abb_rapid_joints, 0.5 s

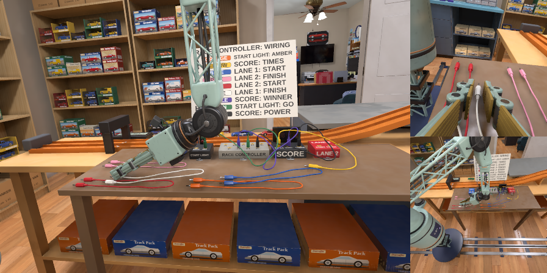R joints -29 64 114 33 64 1, 316 346 28, -88 7 -47, 7 100 0, 20. Torso joints 200. Base. Camera 708 -307 303, -17 95 -25, 99 16 -7
MoveAbsJ [-29.0,63.9,113.7,32.6,64.2,1.3], vmax, fine, tool0;
g_MoveTo 20.4;
Set_torso [199.8];
Set_base [0.0,0.0,0.0];

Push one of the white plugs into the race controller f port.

MoveAbsJ [-29.0,63.7,113.9,32.7,63.8,1.1], vmax, fine, tool0;
g_MoveTo 0.4;
Set_base [0.2,0.1,0.0];
